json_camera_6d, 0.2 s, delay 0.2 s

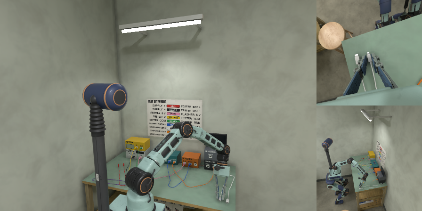R 383 557 1212, -13 97 -20, -91 -4 41, 19. Base. Camera 1510, -3 -99 -15
{"arm": {"position": [0.383, 0.557, 1.212], "rotation": [-0.389, -0.231, -0.892, -0.912, -0.038, 0.408], "gripper": 0.019}, "base": [0.000, 0.000, 0.000]}

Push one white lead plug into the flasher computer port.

{"arm": {"position": [0.383, 0.555, 1.211], "rotation": [-0.389, -0.231, -0.892, -0.912, -0.038, 0.408], "gripper": 0.000}, "base": [0.000, 0.000, 0.000]}
